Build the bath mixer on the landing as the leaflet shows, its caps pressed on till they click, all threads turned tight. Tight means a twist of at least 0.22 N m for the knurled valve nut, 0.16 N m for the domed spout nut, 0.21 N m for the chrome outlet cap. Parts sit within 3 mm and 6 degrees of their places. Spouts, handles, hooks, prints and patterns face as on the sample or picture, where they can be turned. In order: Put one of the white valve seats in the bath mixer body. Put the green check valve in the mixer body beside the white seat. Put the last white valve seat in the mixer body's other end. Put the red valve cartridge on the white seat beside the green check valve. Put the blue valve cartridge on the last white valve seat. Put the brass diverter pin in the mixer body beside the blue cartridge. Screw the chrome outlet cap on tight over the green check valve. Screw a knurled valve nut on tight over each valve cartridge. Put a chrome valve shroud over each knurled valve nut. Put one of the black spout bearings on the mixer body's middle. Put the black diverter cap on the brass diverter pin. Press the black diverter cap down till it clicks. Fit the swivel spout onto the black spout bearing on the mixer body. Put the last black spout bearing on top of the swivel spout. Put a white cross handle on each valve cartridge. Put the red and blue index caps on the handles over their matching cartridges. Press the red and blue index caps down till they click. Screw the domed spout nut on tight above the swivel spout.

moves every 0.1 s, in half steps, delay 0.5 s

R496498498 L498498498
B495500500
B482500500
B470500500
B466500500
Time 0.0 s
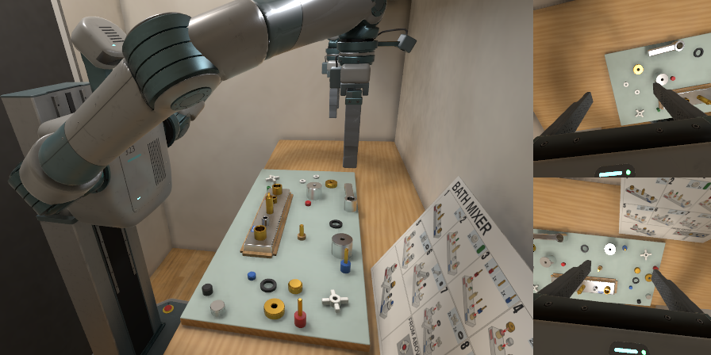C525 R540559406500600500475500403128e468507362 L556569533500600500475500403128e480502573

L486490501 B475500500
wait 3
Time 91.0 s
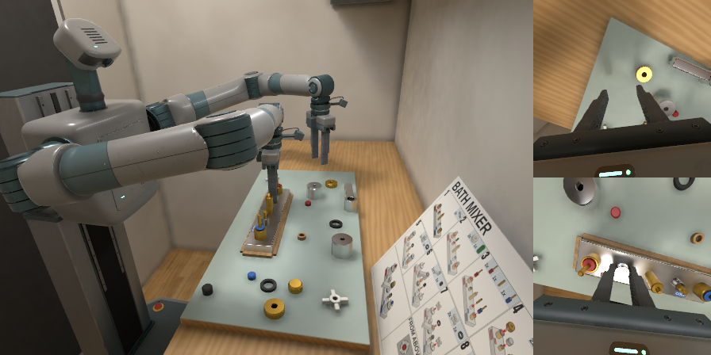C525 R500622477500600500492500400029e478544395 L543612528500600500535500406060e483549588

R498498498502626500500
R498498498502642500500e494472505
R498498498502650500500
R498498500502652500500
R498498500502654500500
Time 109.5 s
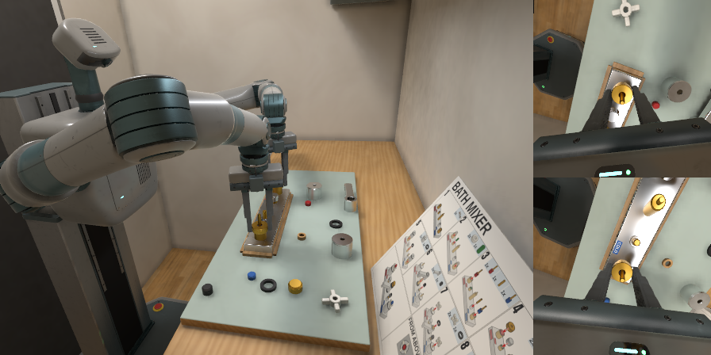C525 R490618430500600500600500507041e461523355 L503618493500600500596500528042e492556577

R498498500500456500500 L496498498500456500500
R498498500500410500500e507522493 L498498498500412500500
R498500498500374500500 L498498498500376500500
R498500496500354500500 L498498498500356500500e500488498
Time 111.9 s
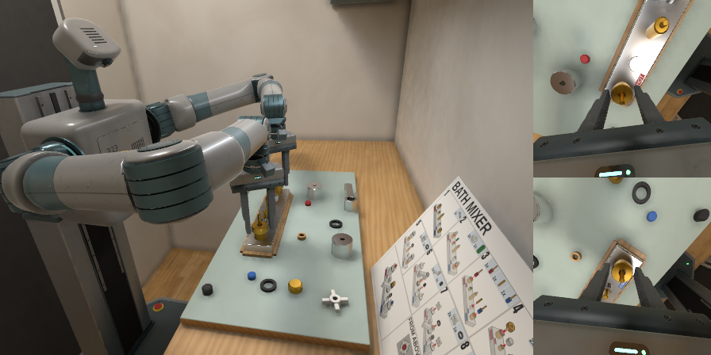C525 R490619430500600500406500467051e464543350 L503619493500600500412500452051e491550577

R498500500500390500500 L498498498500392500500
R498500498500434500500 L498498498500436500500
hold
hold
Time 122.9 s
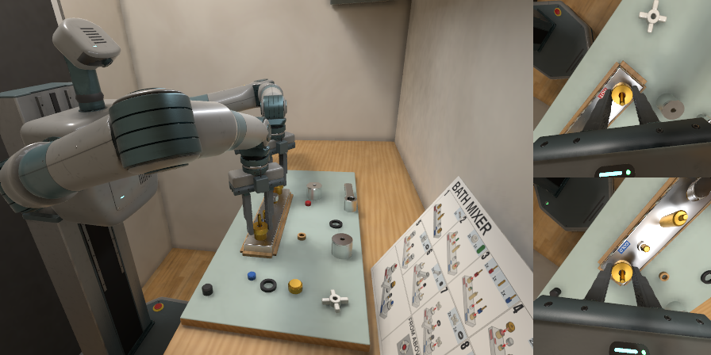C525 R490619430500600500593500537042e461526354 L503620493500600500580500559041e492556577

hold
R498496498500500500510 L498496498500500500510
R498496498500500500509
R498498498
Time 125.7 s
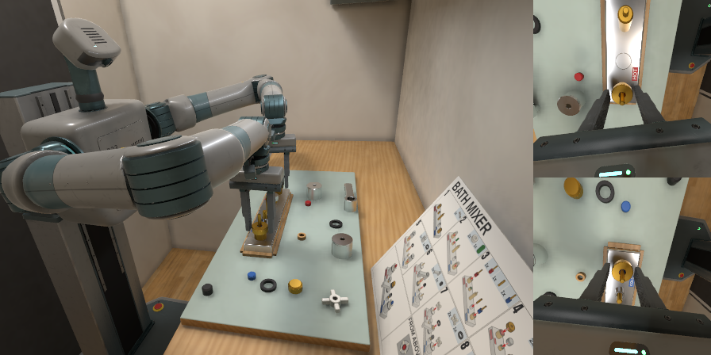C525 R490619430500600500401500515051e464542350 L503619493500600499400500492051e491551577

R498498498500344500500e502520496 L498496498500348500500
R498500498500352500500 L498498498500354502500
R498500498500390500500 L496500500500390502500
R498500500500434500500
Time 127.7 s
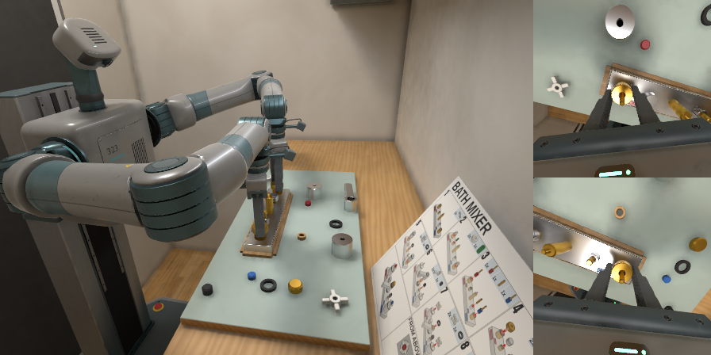C525 R490619430500600500495500400042e465549349 L503619493500600500515500401042e491548577

R498498500500658500500 L498496498500656500500
R498498500500660500500e499476506 L498496498500656500500e502508498
R498498502500658500500 L498496498500654500500
R498498502500660500500 L498496498500654500500
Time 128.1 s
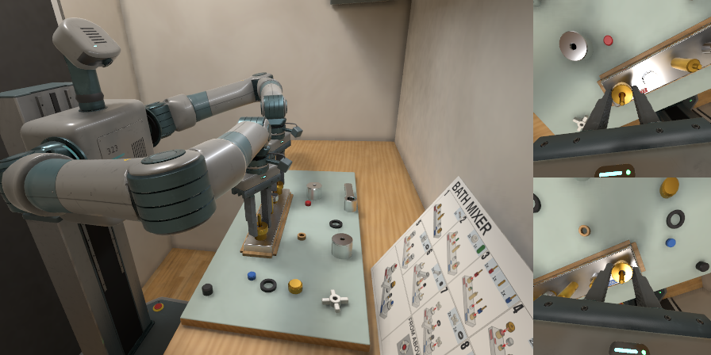C525 R490619430500600500425500434042e465546349 L503620493500600500441500420042e491550577

R498498502500658500500 L498496498500654500500
R498498502500660500500e497474506 L498496498500654500500e504508500
R500498502500660498500 L496496498500656500500
R500498500500660498500 L496496498500656500500
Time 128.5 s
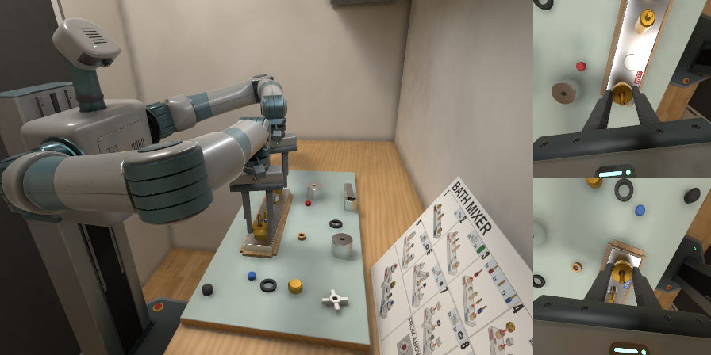C525 R490620430500600500400500500042e464543350 L503620493500600500402500478042e492551577

R500498500500658498500 L496496498500656500500e502508500
R500498500500658498500 L496496498500654500500
R500498500500658498500e495468511 L496496498500654500500
R500496500500652498500 L498496500500648500500
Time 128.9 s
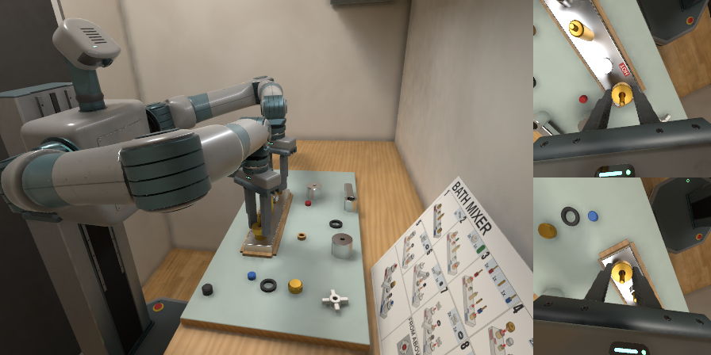C525 R490620430499600500432500573042e464539351 L503620493500600500417500556042e492553577

R500496500500614498504 L498496500498612500504
R500496500500572500500
hold
R498498500500516500490 L498498498500514500490
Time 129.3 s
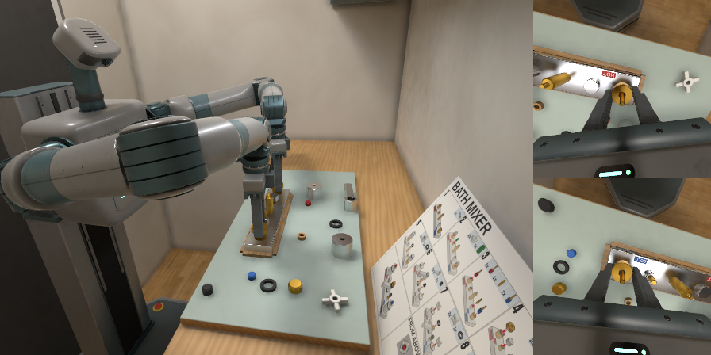C525 R490620430499600500518500598042e463535351 L503620493500600500493500600042e492554577

R498498500500506500490 L498498498500506500490
hold
hold
hold
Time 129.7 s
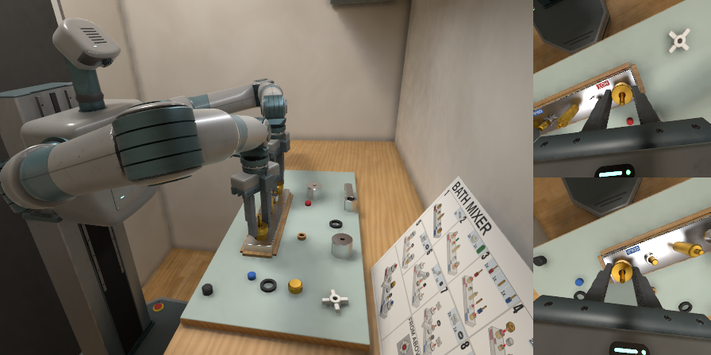C525 R490620430500600500568500573043e462531353 L503619493500600500547500588043e492555577

R498498500500502500510 L498498498500504500510
R498498500500502500509 L498498498500504500509
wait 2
R498492498 L498490500
R498480498 L498478500
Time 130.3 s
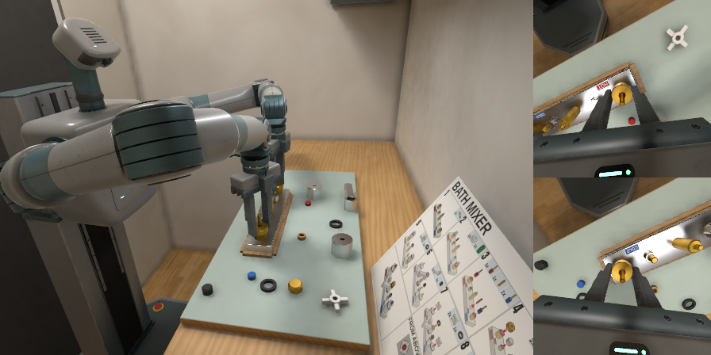C525 R490620430500600500571500571042e462530353 L503619493500600500549500587042e492555577

R498456498 L498452500
R496426498 L498422498e498456496
R498406498500484500500 L500402498500480500500
R502398498500454500500 L502398500500446500500
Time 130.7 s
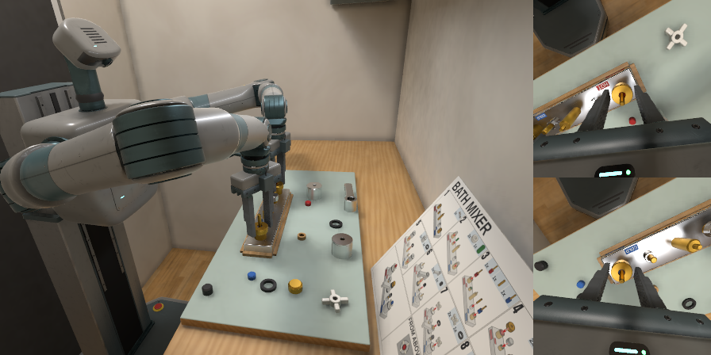C525 R490620430500600500571500570051e462530353 L503619493500600500550500586051e492555577

R521416494500420500518 L518418502500410500518
R549446487500394500500 L545448506500386500500e497466492
R575480483500378500500 L569478507502372500500e501480494
R592502479500372500500 L583500510502368500500e505490489
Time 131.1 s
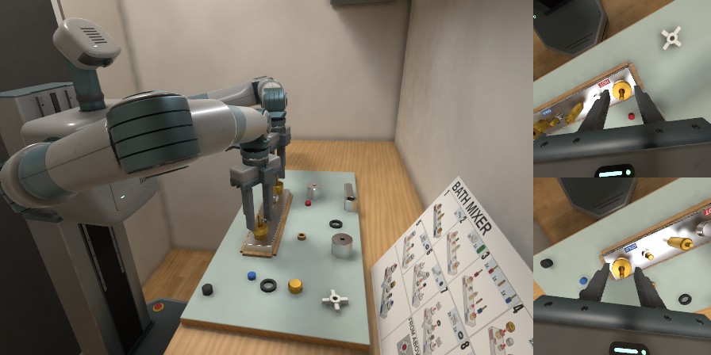C525 R490613430500600500571500570051e461528353 L503612493500600500550501586051e492553577

R600514476500370500500 L590516511502366500500e509500487
R600518476500370498500e532570515 L590526511500366500500e511506487
R598520476500372498500e532566521 L590534511500368500500e513510485
R598520476500372498500 L588542511500370498500e513514485
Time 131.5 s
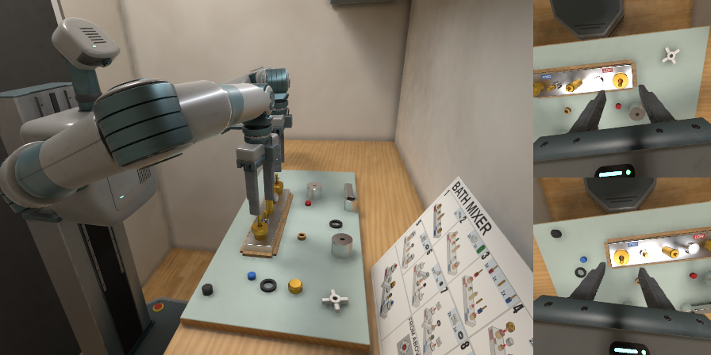C525 R494601430500600500538500592069e459524352 L507600494500600499508501600069e491545577

R600520476500374498500 L582548512502372498500e516514478
R598520476500374500500 L563550510502384498500
R598520476500374498500 L539548506502398500500
R596522476500374498500 L518542502500422498500
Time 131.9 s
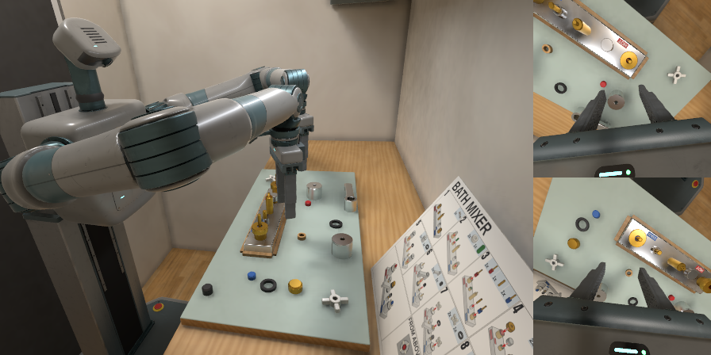C525 R507602427499600500480500598069e464533354 L519602495499600500449500586069e492544575

R596526476500374498500 L506536499500448498500
R580532480500382498500 L500526498
R557538484500392498500 L498516498500486500500
R531542491500414498500
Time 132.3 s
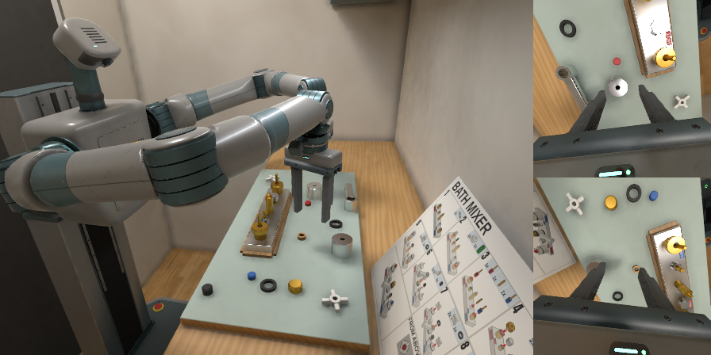C525 R525606423499600500418499558069e468541358 L532610497499600500404499528069e493546573

R514538495500442498500 L498500498500498500500
R502528498500468498500
hold
hold
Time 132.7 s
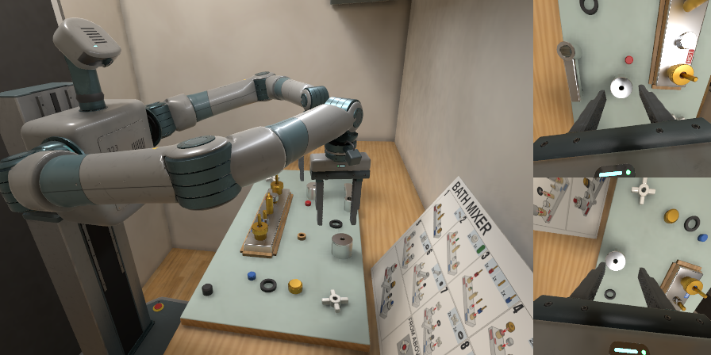C525 R539610420499600500400499497069e473547365 L534616497500600500400500500069e494548573

hold
hold
R498510498500498500500 L498508496
R498524498 L498522496
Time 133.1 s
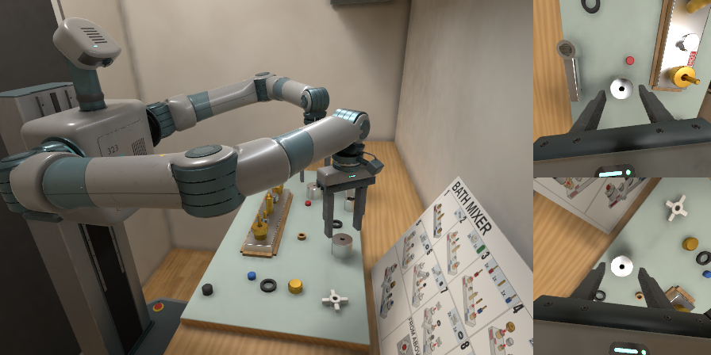C525 R542616419500600500406500467069e474551367 L534617497500600500400500499069e494549573

R498544500 L497542494
R498556500 L498554496
R498552500 L498550496
R498538498502500500500 L498536498
R496520498 L498520498
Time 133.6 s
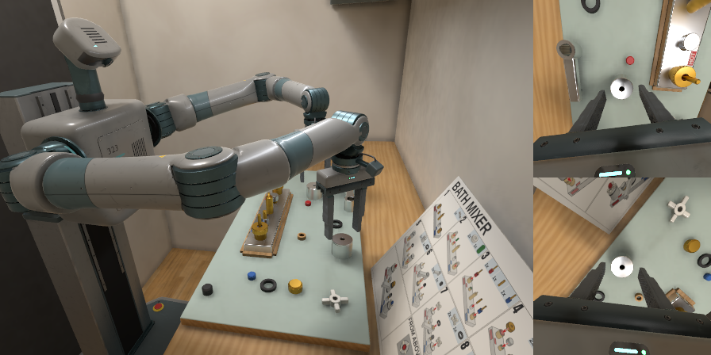C525 R542617419500600500406500465069e474552367 L534617497500600500400500499069e494549573

R496510498 L498508498
L498502498
hold
R498498498500500500477 L498498500502500498477
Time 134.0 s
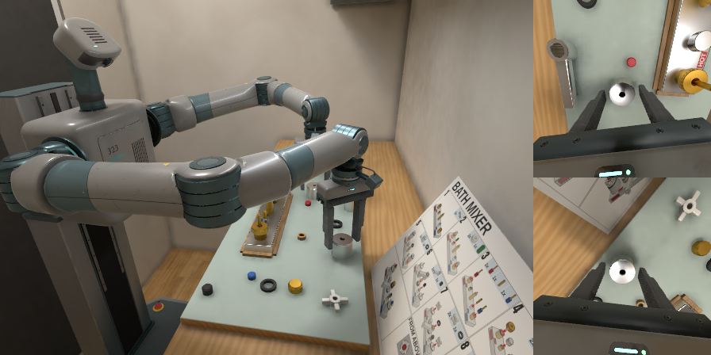C525 R542625419500600500407500464069e474556367 L534625497500600500400500499069e495553572

hold
hold
L498498498500500500500
L498496498
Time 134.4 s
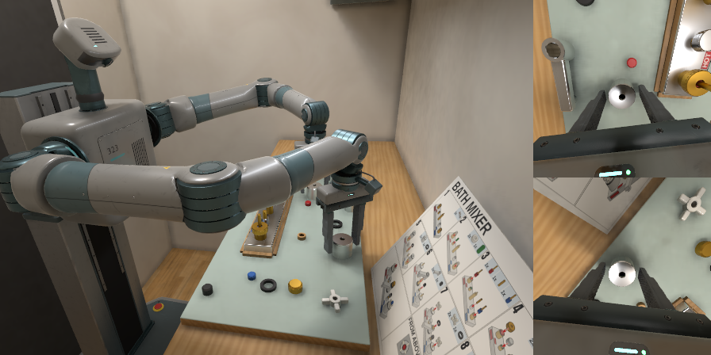C525 R542627419500600500407500464069e474558367 L534627497500600500400500499069e495554572

R498486500500500500494 L498486498500500500494e502492496
R498472500 L498472498e501482494
R494446501500492500500 L496448498500492500500
R484426502500484500500 L490428497500482500500
R454416507500474500500 L469410495500470500500
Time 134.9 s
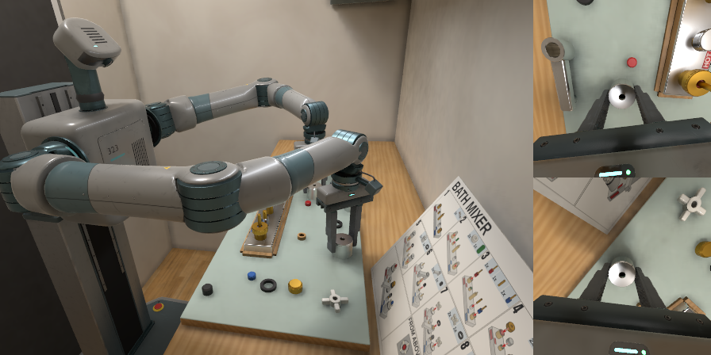C525 R542627419500600500407500464051e474558367 L534627497500600500400500499051e495554572

R423418514500468500500 L449402493500462500500
R393426519500464500500 L427398491500458500500
R378432522500460500500e471458447 L412400489500454500500e483446508
R372436523500460500500 L402404490500454502500e481444508
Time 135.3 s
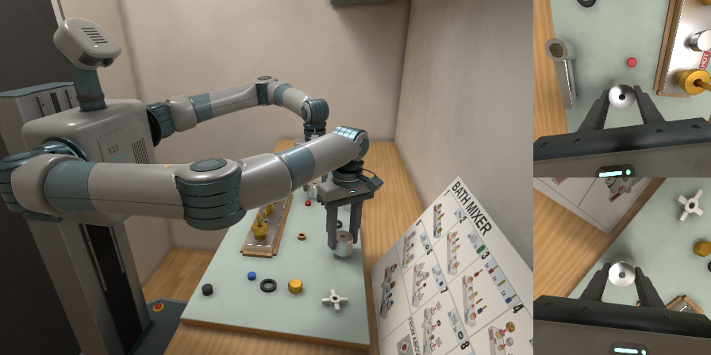C525 R542624419500600500407500464051e474556367 L535624497500600500400500498051e495552572

R370438525500460502500 L398412488500452502500e481446508
R368440525500460502500 L397426490500454502500e482454506
R368440525500460502500 L402446490500454502500e484460504
R370440525500460502500 L417478490500456502500
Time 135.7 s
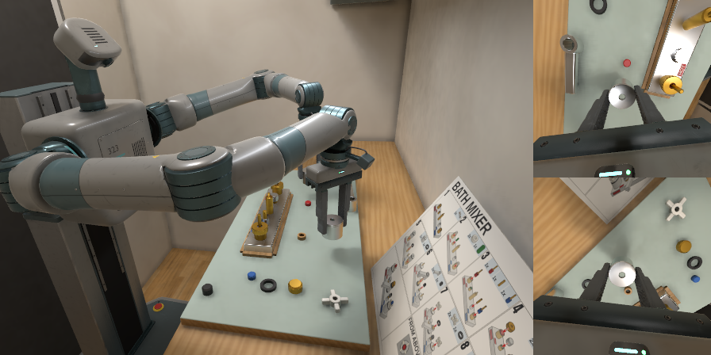C525 R533612421500600500413500450051e472550362 L529611496501600500402501481051e493546573

R376444524500460502500 L437506492500460502500
R393470519500462504500 L459524494500470502500
R419498514500464502500 L480530496500480502500
R449518509500474502500
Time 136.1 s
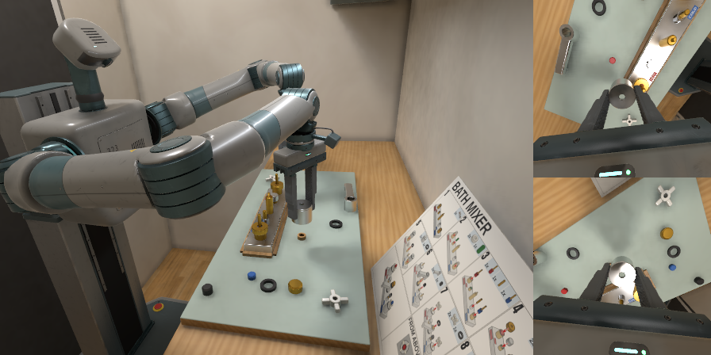C525 R514603425501600500426501433051e467543354 L514597494501600500410501457051e489537575

R472526505500484502500 L496512498500496500500
R488520501
hold
hold
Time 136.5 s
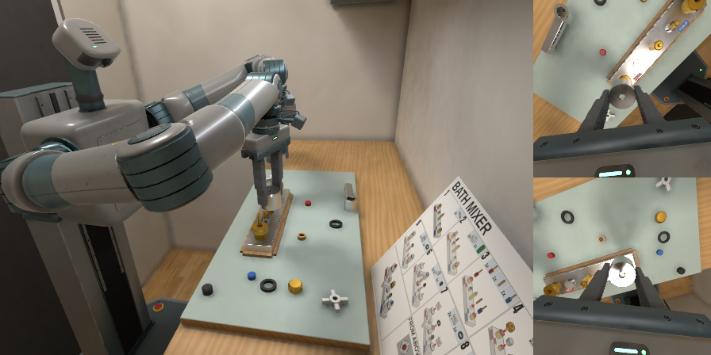C525 R496595429501600500441501419051e464538351 L504595493500600500421500439051e488534576

hold
hold
R496510500 L498510498
R496522500500500498500 L496522498
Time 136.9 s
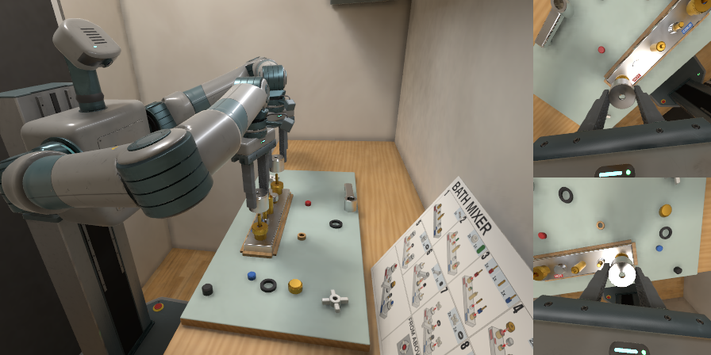C525 R490597430500600500451500413051e464540350 L503598493500600500424500435051e488535576

R496540500 L496540498
R496550500 L498550498
R498554500e503528494 L498554500
R496552500e503530494 L498550498
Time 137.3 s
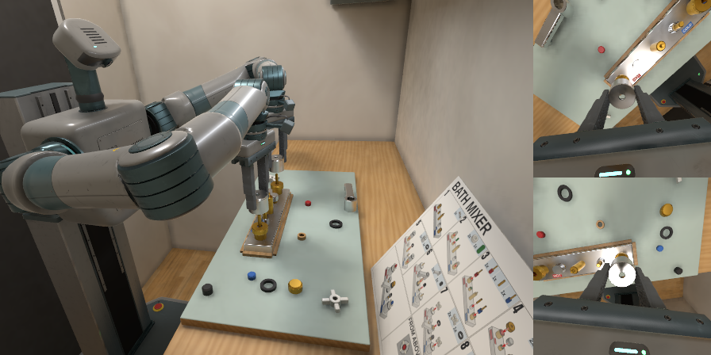C525 R490599430500600500451500413051e464541350 L503599493500600500424500436051e488535577

R498544498e504526498 L498542500
R496538498e504528498 L496538498
R498544498e504530498 L498542498
R498550498 L498550498
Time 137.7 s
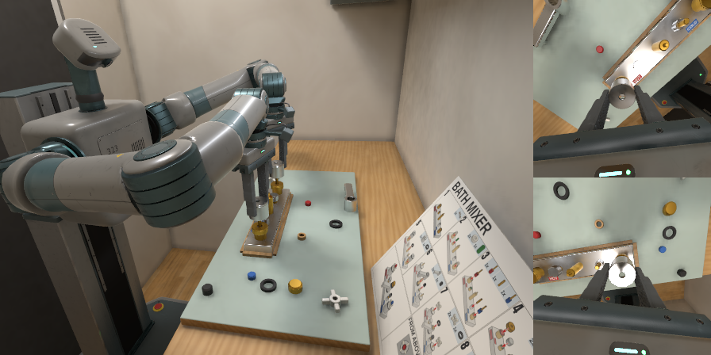C525 R490605430500600500451500413051e464544350 L503605493500600500424500436051e489538577

R498548498 L498548500
R498538498 L498538500
R496524500 L498522498
L496510498
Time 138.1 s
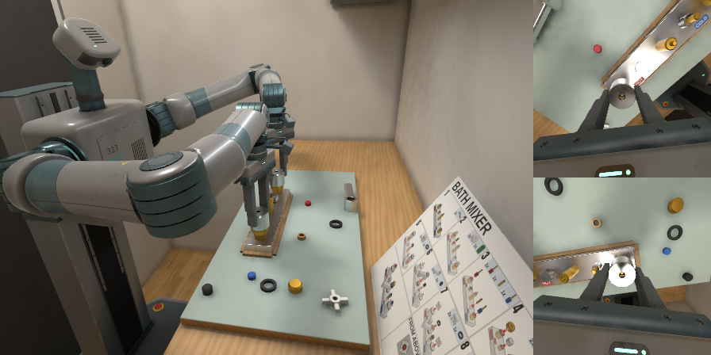C525 R490612430500600500451500413051e465547349 L503612493500600500424500436051e490542577

hold
R498500498
hold
R498498498
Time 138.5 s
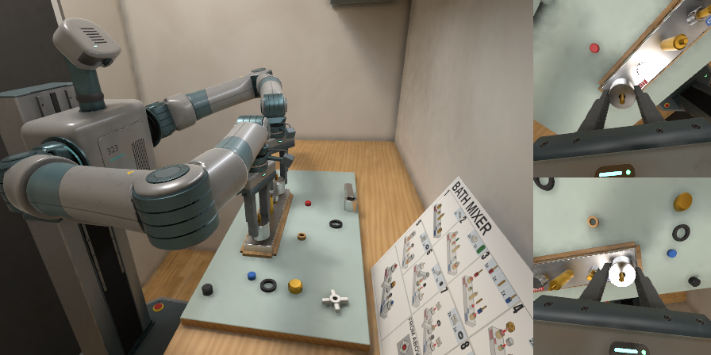C525 R490619430500600500451500413051e466552349 L503619493500600500424500436051e491546577

R498498498500500500510 L498498498500500500510
R498498498500500500509 L498498498500500500509
hold
hold
R498496500 L498496500
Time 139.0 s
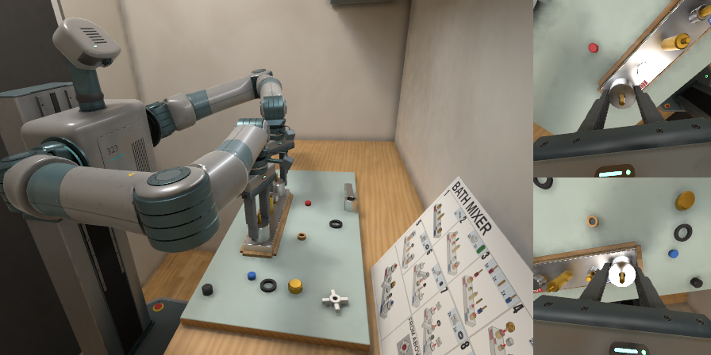C525 R489620430500600500451500413051e466553349 L503620493500600500424500436051e491546577

R498486500 L498486500
R498470500 L498468500
R498442498 L498438498e494466499
R496414496 L498410498500498500500e491452495
R489394487 L501394494500490500500e491442491
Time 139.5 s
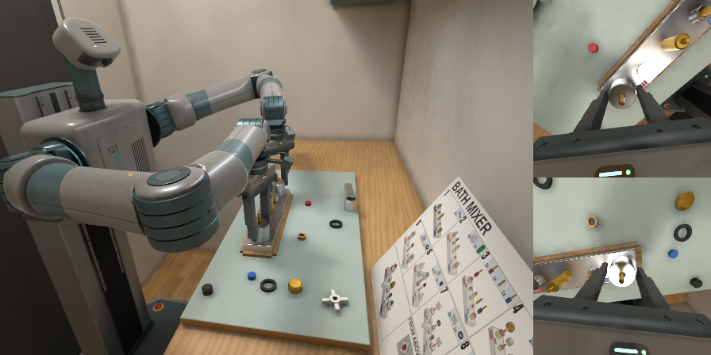C525 R490620430500600500451500413060e466553349 L503620493500600500424500436060e491546577

R477394470500500500481 L507396487500480500495
R458428442 L529426467500468500500
R439470414 L551462443500462500500
R425512395 L572496420500456500500
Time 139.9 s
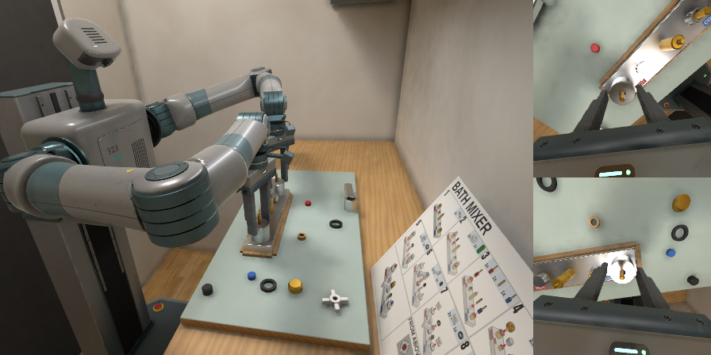C525 R490615430500600500451500413060e466551349 L503615493500600500424500436060e490545577

R420534385e416526388 L587520407502452500500
R418546386 L595534402500450498500
R416552388 L597542400500450498500e551512388
R416556388 L597548400500450498500e549518383
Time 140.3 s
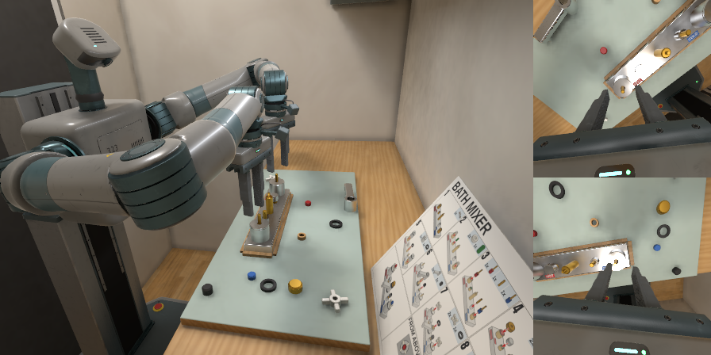C525 R486601426501600500451500413041e462542346 L505601491500600500431500428055e489536575

R419558392 L599552400500450498500e546522375
R431564408 L600552398500448498500e540526375
R447568431 L597554402500448498500
R468560459 L584560415500450496500
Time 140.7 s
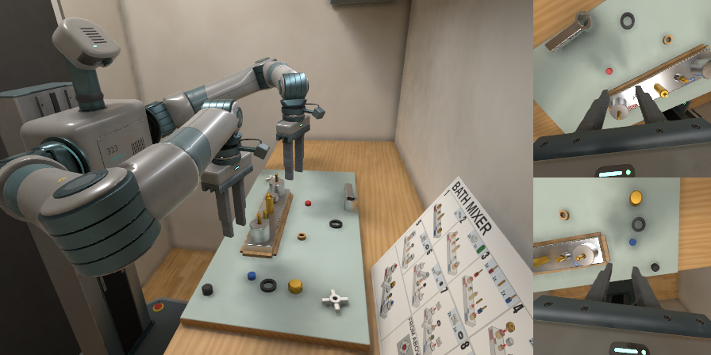C525 R475606409501600500451501413041e450545330 L518603477499600500451500413055e497535562

R482548480 L564566437500456496500
R491530493 L540562462500468496500
R496514500 L520550482498480498500
L508532495498490498500
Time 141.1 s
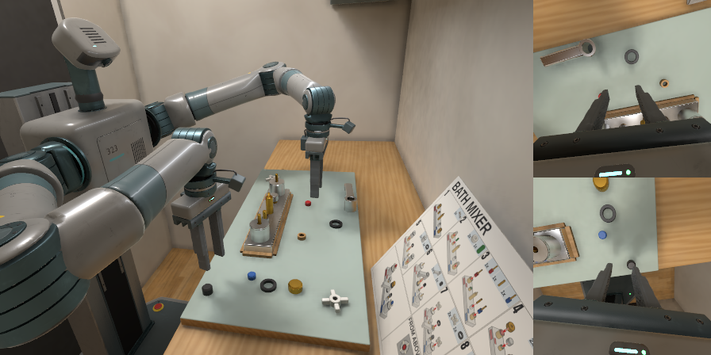C525 R463615393501600500451501413041e434552315 L533611462499600500476500403055e504538544

hold
L500506500
hold
hold
